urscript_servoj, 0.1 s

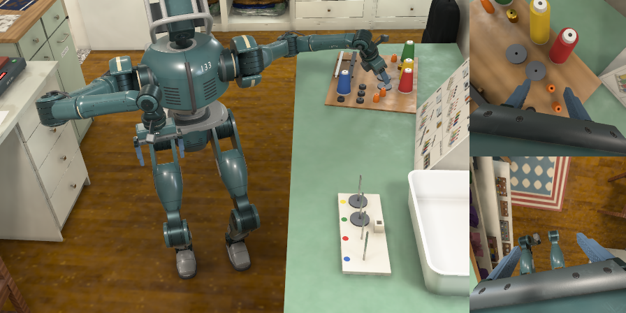R joints 111 41 -89 111 -70 98 -108, 392 -140 209, 0 0 -100, 0 -100 0, 110. L joints 111 141 -90 97 -127 85 47, 13 765 90, -5 49 -87, 100 9 -1, 65. Torso joints 308. Base. Camera 1617 -140 1168, -76 14 -63, 23 97 -7
servoj([1.9295, 0.7098, -1.5534, 1.9390, -1.2237, 1.7035, -1.8866]) # right
rq_move(0) # right
servoj([1.9395, 2.4657, -1.5776, 1.6899, -2.2206, 1.4810, 0.8225]) # left
rq_move(103) # left
set_torso([0.308])
set_base([0.000, 0.000, 0.0000])

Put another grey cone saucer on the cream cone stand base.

servoj([1.9183, 2.4760, -1.5552, 1.5239, -2.2025, 1.3872, 0.7088]) # left
set_base([0.000, 0.000, -0.0003])
